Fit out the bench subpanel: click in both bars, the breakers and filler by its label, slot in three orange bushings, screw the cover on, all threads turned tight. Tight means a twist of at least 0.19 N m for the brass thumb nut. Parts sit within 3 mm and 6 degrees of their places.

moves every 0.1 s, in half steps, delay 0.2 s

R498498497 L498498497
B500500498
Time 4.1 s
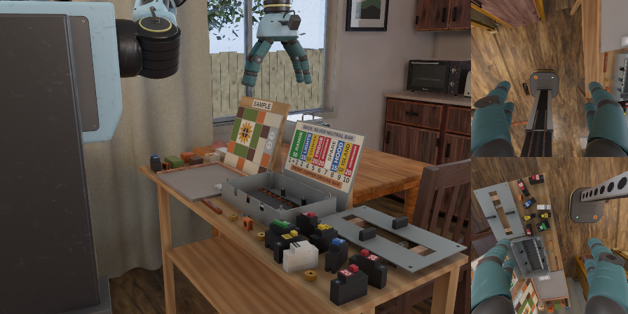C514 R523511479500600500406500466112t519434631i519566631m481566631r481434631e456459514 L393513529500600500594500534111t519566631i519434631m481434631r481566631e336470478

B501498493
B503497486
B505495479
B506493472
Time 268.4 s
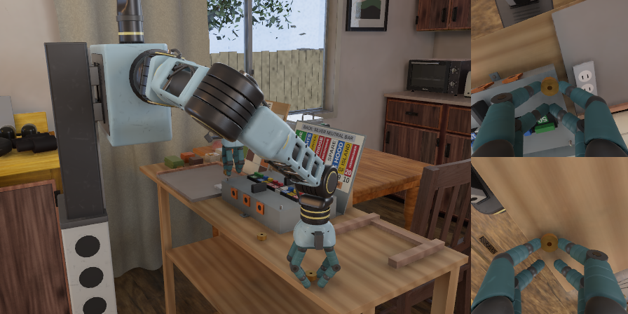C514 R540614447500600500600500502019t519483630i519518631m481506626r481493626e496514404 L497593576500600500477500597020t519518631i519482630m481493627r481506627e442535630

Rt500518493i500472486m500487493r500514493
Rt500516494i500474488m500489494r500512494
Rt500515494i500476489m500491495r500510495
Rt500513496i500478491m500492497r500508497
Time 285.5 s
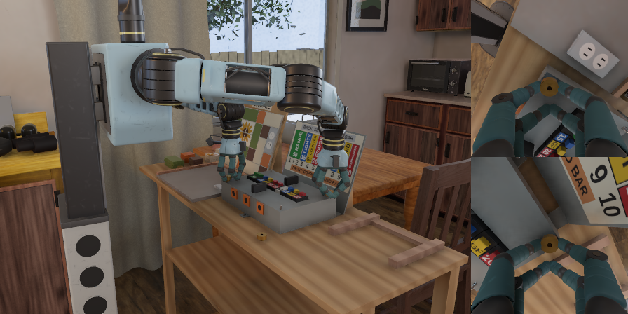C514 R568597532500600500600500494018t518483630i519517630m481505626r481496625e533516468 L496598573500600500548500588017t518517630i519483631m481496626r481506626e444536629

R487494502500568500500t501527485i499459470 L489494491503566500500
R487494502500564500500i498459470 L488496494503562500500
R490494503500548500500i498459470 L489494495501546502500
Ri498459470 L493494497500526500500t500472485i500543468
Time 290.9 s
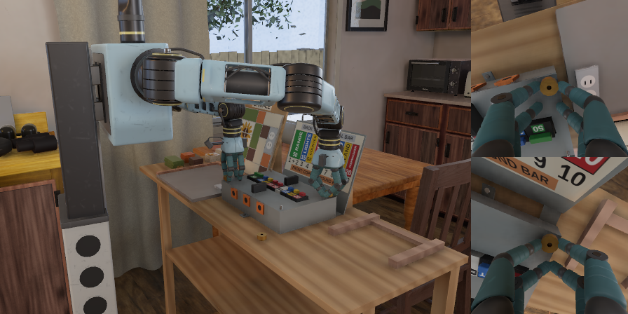C514 R565597532500600499582500442018t518483630i519518630m481505626r481496625e533516468 L496597577500600500471500596022t518518633i519480632m481484631r481516631e441538630

Ri494458468 Lt500474485i500538476m500532478r500468478
Ri494458468 L497500495502524499500t500476487i500536478m500523484r500477484
Ri494458468 L498498487502568499500t500471485i500541473m500526481r500474481
Ri494458467 L496498481502608499500t500469483i500544469m500530478r500471478e522482499
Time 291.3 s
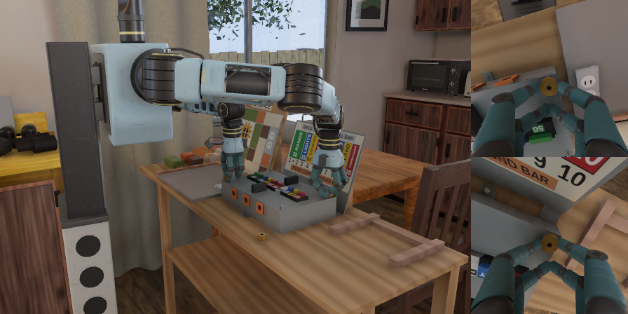C514 R565597532500600499582500442018t518483630i519518630m481505626r481496625e533516468 L496598577500600500473500596018t518517630i519482631m481495626r481505626e441538630

Ri494458467 L494498477500632500500t500468482i500545467m500530476r500470476
Ri494458467 L489498478500642500500
Ri494458467 L485498479500646500500
Ri494458468 L480498480500648500500
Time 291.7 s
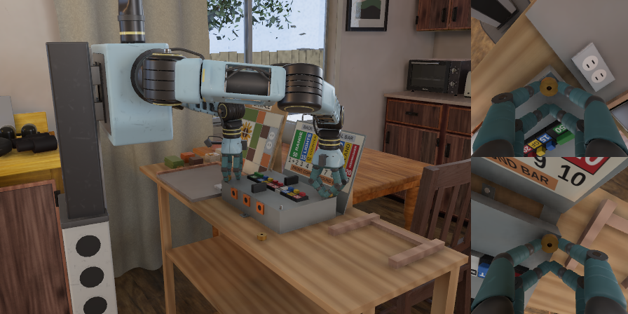C514 R565597532500600499582500442018t518483630i519517630m481505626r481496625e533516468 L496598574500600500536500593018t519516630i519482631m481495626r481505626e444536630

Ri494458468 L477498485500648500500
Ri494458468 L475498489502648499500
Ri494458467 L473498493502650499500e506472508
Ri494458467 L473498497502634499500
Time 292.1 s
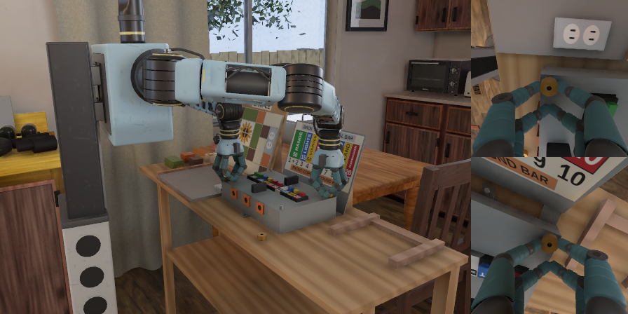C514 R565597532500600500582500442018t518483630i519517630m481505626r481496625e533516468 L494598571500600500592500539018t519517630i519482631m481495626r481505626e445533630

R496498501500500500500i494458467 L497498500500496500500
Ri494458467 L504498495
Rt501526486i494458467
Ri494458467
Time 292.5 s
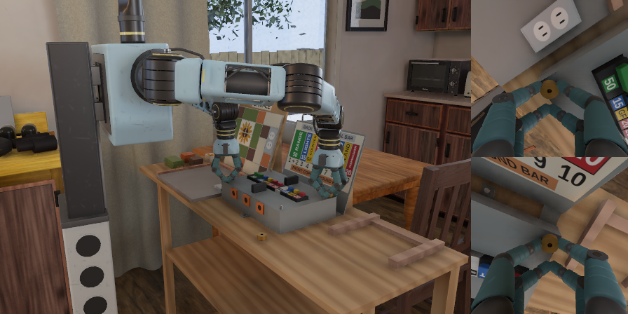C514 R565597533500600499582500442018t519484630i519518630m481505626r481496625e533516468 L492598572500600500600500505016t520516630i519483631m481495626r481505626e445530631

Ri494458467
Ri494458467 Lt500470484i500543469m500529478r500471478
Ri494457467 L497498490499514498500
Rt501526487i494458467 L495498489499538498500t500471484i500542470m500528479r500472479
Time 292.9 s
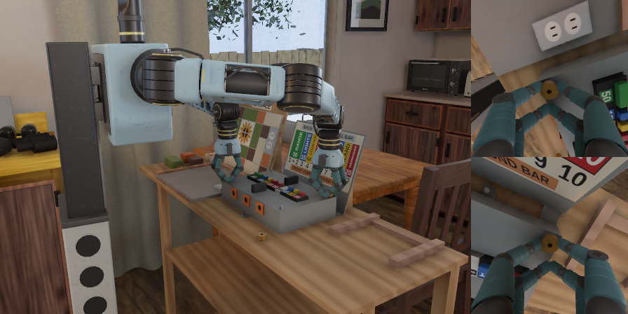C514 R565598533500600499582500442018t519484630i519518630m481505626r481496625e533516468 L493598572500600500598500520016t518516630i519483631m481495626r481505626e445532631

Ri494458467 L492498489499558498500
Ri494458467 L490498490500570500500t500472485i501541471m500527480r500473480
Ri494458467 L490498490500558500500
Ri494458467 L493498490500538500500
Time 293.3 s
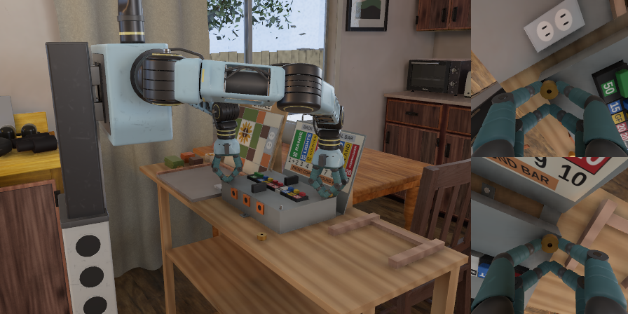C514 R565598532500600499582500442018t519484630i519518630m481505626r481496625e533516468 L492598572500600500600500495016t520515630i519483631m481495626r481505626e445531631

Ri494457467 Lt497474486i501541472m500527481r500473481
Ri494457467 Li501540473m500526482r500474482
Ri494458467
Ri494458467 Lt497475487i502540473
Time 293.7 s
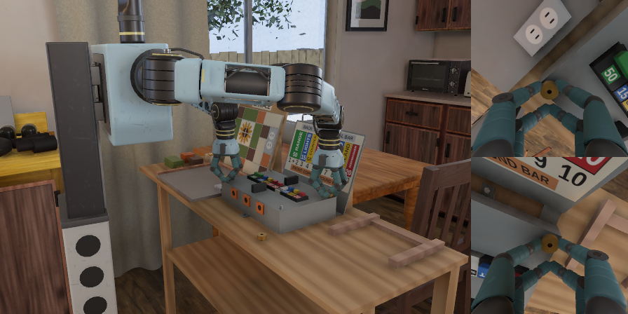C514 R565598533500600499582500442018t519484630i519518630m481505626r481496625e533516468 L491598572500600501598500479015t521515630i519483631m481495626r481505626e445530631

Ri494457467 Li502540474m500525482
Ri494457467 Li502539474r500475482
Ri494457467 Li502539474r500475483
Ri494457467 Lt497475488i502539474m500525483
Rt501524488i496459469m500474481r500525481 Lt498477489i502536478m500523485r500477485
Rt500511496i497479491m500487493r500512493 Lt499489496i501518492m500511494r500489494
Rt500499500i500501500m500501500r500499500 Lt500501500i500499500m500499500r500501500
Rt500497500i500502500m500503500r500497500 Lt499503500i500498500m500498500r500502500
Rt500495500i500504500m500504500r500496500 Lt499504500i500496500m500496500r500504500
R498498497m500503500r500497500 Lt499506500i500494500m500489502r500510502
Rt500499500 Lt498507500i500494500m500487503r500513503
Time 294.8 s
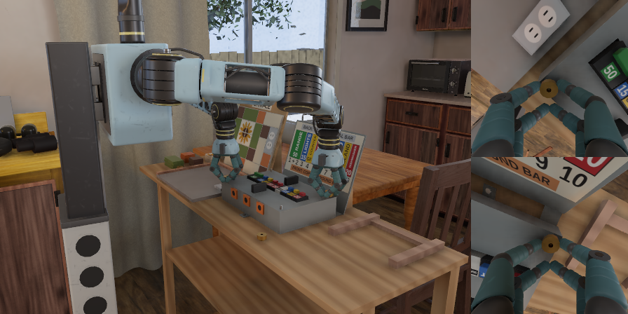C514 R565597533500600499582500442024t518482630i519521631m481508626r481493626e533516468 L491598571500600500598500478022t522518631i519480631m481493627r481507627e446530631

Rt500499500m500506501r500494501 Lt498504500i500498500m500488503r500512503
Rt500499501m500509503r500490503 Lm500491502r500509502
Rt500498501m500510504r500489504 Lt499500501
Rt500498501i500501501m500509503r500490504 Lr500503501
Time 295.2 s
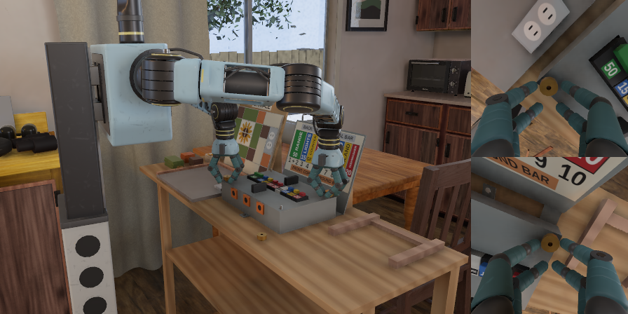C514 R565597533500600500581500442028t518479630i519523630m481514627r481487627e533516468 L491598571500600500598500478033t519524630i519475631m481480630r481520630e446530631

Rm500506502 Lm500498501r500502501
Rm500504501r500496501
Rr500497501
hold
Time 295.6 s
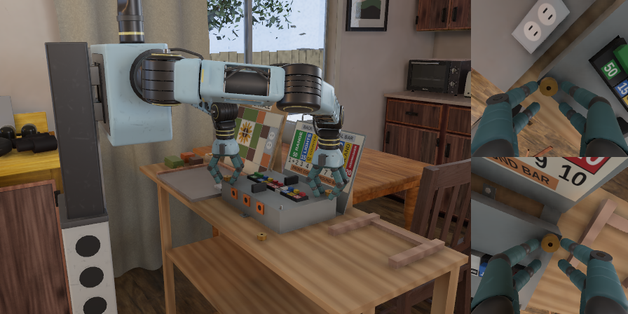C514 R565597533500600500582500442031t518477631i519524631m481523631r481478631e533516468 L491598571500600500598500478032t519524631i519476631m481476631r481524631e446530631

Rm500501500
Rt500499500
hold
R499500498
hold
hold
R497500500
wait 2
R496480498t500498500i500502500m500503500r500497500 L497478502499502498500t500508500i500492500m500492500r500508500
R490460493 L493454510499508498500t500516500i500484500m500484500r500516500
R469438478500498500500 L474434539500528500500
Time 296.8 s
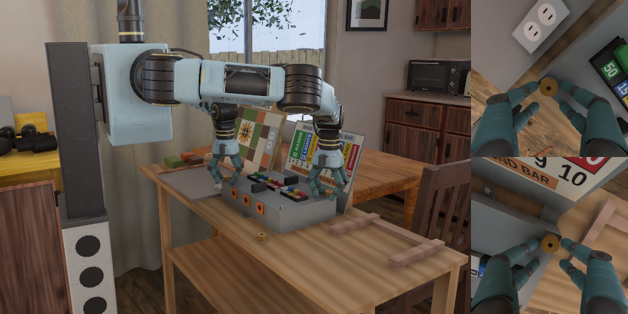C514 R565598533500600500582500442032t518476631i519524631m481523631r481476631e533516468 L491598571500600500598500478032t519524631i519475631m481476631r481524631e446530631

R445428461500496500500 L452430571500552500500i500490500
R415446440500494500500 L432454605500576500500
R394474424500492500500 L420484626500594500500
R379502414498490501500 L414512638503604500500
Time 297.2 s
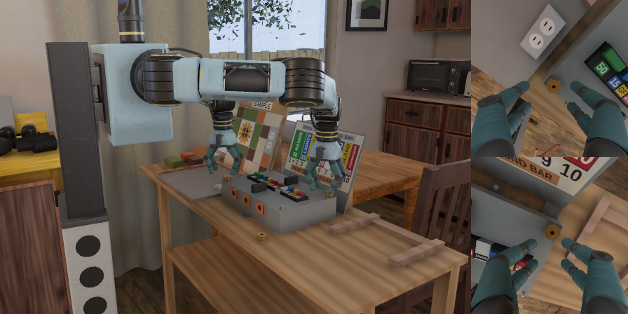C514 R560589529500600500582500443036t518474631i519526631m481526631r481474631e533510459 L487588578501600499592499462062t519540631i519461631m481462631r481538631e435523637

R374520410498490501500 L412526642503608500500
R374528410500490503500e474504408 L412532644503610500500
R373532409500490503500e470506413 L410532643503610500500
R374538410500492503500e466510421 L409532644503612500500
